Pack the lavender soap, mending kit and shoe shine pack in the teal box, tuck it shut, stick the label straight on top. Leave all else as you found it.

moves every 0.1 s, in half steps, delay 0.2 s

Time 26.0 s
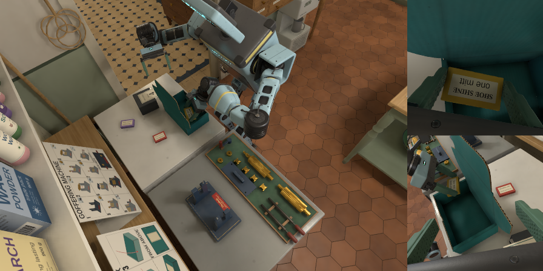C558 R418712478526558422405500468110e402735576 L452750435443580480463497593078e527701384

L464506544500468494500
L479504527500480496500
hold
hold
hold
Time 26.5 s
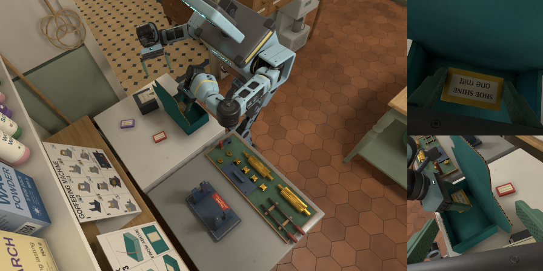C558 R418713478526557422405500468110e402735576 L442752447455582464437500578078e503702399

L488538495500500500500e496514502
L475576489
L473586487
L477576489
L486560493
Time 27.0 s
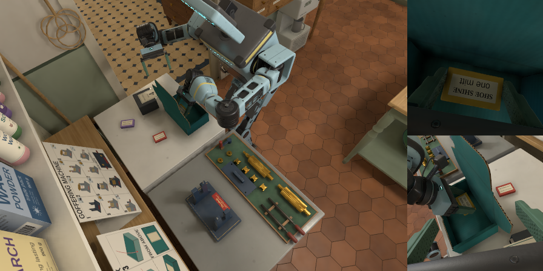C558 R418713478526557422405500468110e402735576 L440760445456582464437500578078e503706399

L494542496500500500520
L498522498
hold
hold
hold
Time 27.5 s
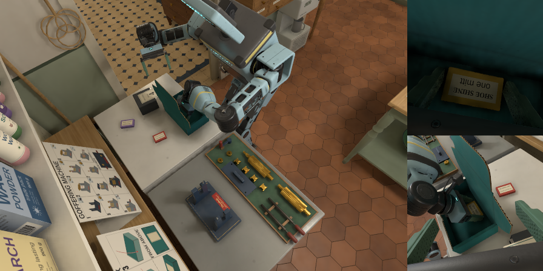C558 R418713478526557422405500468110e402735576 L437775444456582464437500578092e502714400

hold
L506466502e500474498
L512430505e502456496
L522408509e508446492
L534404507500504500508e517444485
L538408496498514502500e535444474
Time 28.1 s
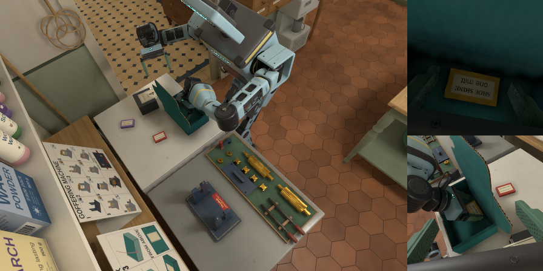C558 R418713478526557422405500468110e402735576 L438767444455582464437500578098e502709399

L537416484496526504500
L535428476496532506500
L531444471496534506500
L529450469498536508500
L529452471500536510500
